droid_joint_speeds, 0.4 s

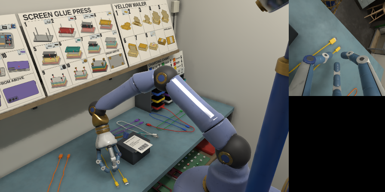R joints 3 51 28 81 1 78 -78, 456 191 56, -54 21 -82, -5 96 28, 26, tips 0 -21 147, 18 10 146, -18 11 147. Torso joints 461. Base. Camera -129 665 759, 59 -67 -45, -75 -66 0

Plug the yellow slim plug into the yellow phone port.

[-0.14, -0.48, -0.05, 0.64, -0.21, -0.68, 0.16, 0.85, 0.000, 0.007, 0.000, -0.005, -0.002, 0.000, 0.004, -0.004, -0.001, 0.000, 0.000, 0.000, 0.000]
